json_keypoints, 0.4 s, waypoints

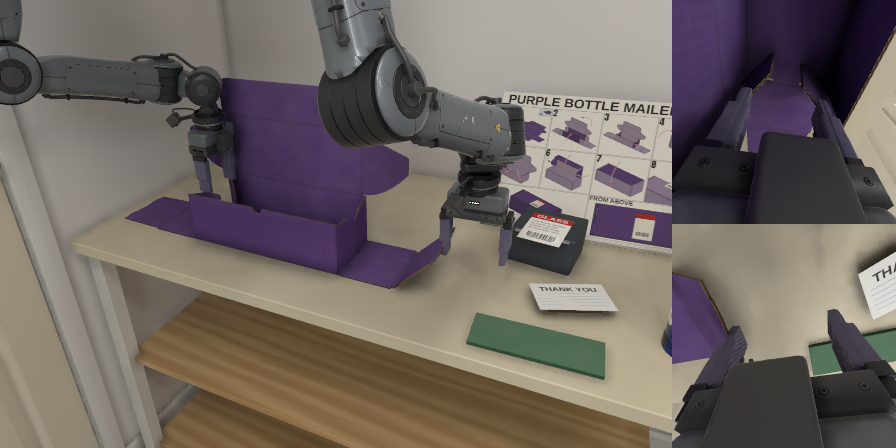R 305 -410 75, 0 -3 -100, 0 -100 3, 92. L 310 165 116, 1 1 -100, -100 3 -1, 69. Base. Camera -510 -564 567, 78 41 -47, 45 -89 -3
{"right": {"points": [304.7, -406.0, 195.2, 304.5, -354.3, 73.4, 304.6, -465.9, 77.2]}, "left": {"points": [309.3, 164.2, 236.2, 266.0, 166.9, 115.9, 354.7, 164.0, 116.6]}, "base": [0.0, 0.0, 0.000]}

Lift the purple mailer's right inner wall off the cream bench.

{"right": {"points": [301.7, -391.1, 162.7, 302.4, -336.7, 41.6, 301.4, -450.3, 43.8]}, "left": {"points": [304.9, 164.1, 229.4, 260.4, 166.0, 109.6, 348.6, 162.9, 109.3]}, "base": [0.0, -0.1, 0.000]}
